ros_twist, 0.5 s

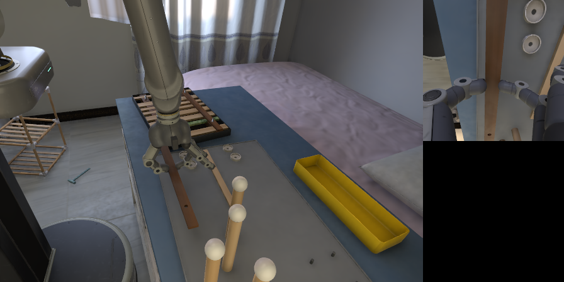R 475 -91 847, 5 1 -100, 99 11 5, 18, tips 0 -23 158, 30 111 168, 0 18 161, -30 113 167. Base. Camera 406 -676 1366, 25 78 -57, 96 -25 7

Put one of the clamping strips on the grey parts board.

twist: {linear: {x: 0.007, y: -0.141, z: -0.046}, angular: {x: 0.00, y: 0.00, z: -0.05}}
gripper: {position: 0.003}
thumb: {thumb_x: 0.000, thumb_y: 0.000, thumb_z: 0.000}
index: {index_x: 0.000, index_y: 0.000, index_z: 0.000}
middle: {middle_x: 0.000, middle_y: 0.000, middle_z: 0.000}
ring: {ring_x: 0.000, ring_y: 0.000, ring_z: 0.000}
cmd_vel: {linear: {x: 0.000, y: 0.000}, angular: {z: 0.000}}
